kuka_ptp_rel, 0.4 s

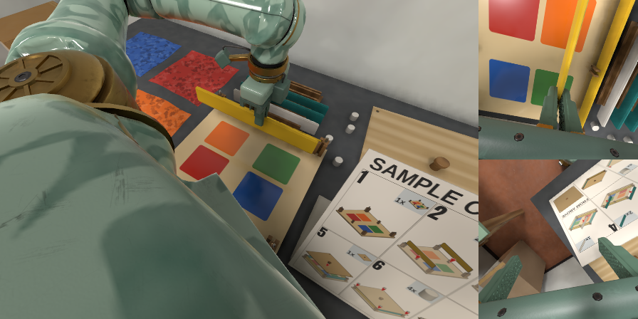R joints 139 58 -110 100 157 -127 85, 464 -332 335, 0 0 -100, 0 100 0, 110. L joints 104 75 -96 135 123 -107 27, 362 303 153, 1 0 -100, 92 38 1, 5. Torso joints 287. Base. Head 55 58. Camera 129 58 507, 30 43 -85, 82 -57 0

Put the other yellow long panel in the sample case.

R: PTP_REL {A1 -0.29, A2 -0.50, A3 0.03, A4 -0.46, A5 -0.09, A6 0.14, A7 -0.11}
L: PTP_REL {A1 -0.22, A2 -0.02, A3 -0.02, A4 -0.52, A5 -0.14, A6 0.19, A7 -0.59}
L: GRIP(0.0)
SET_base({forward -81.0, left -37.2, turn_left 0.10})
